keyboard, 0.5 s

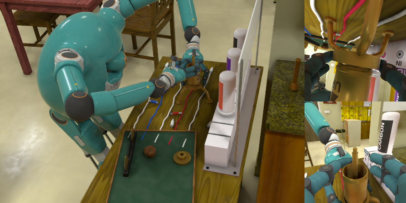R 73 852 1303, 58 12 81, 82 -4 -57, 47, tips 0 -33 146, 12 31 147, -12 32 147. L 92 962 1332, -6 45 -89, 99 14 0, 71, tips 0 42 147, 12 -40 149, -12 -51 147. Base. Camera 1046, -5 62 78, 100 9 0

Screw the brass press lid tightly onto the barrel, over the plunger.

R> a16 f15 s73 k14 q17 j7 L> x15
